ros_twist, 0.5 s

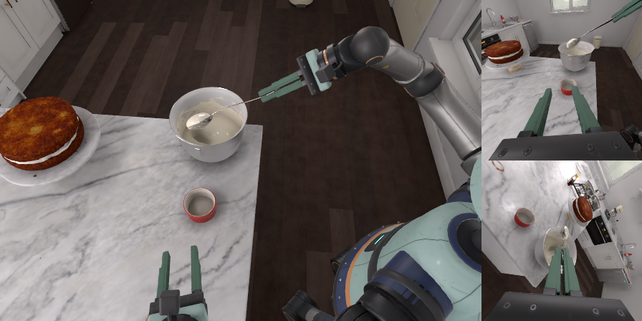R 514 42 303, 55 62 -56, 75 -6 66, 3. L 353 387 236, 79 -42 -45, -46 -89 2, 40. Camera 153 387 791, 44 -33 -84, -63 -78 -3

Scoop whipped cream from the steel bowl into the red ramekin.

right_twist: {linear: {x: -0.053, y: 0.088, z: 0.024}, angular: {x: 0.50, y: 1.04, z: -0.57}}
right_gripper: {position: 0.000}
left_twist: {linear: {x: 0.000, y: 0.000, z: 0.000}, angular: {x: 0.00, y: 0.00, z: 0.00}}
left_gripper: {position: 0.040}
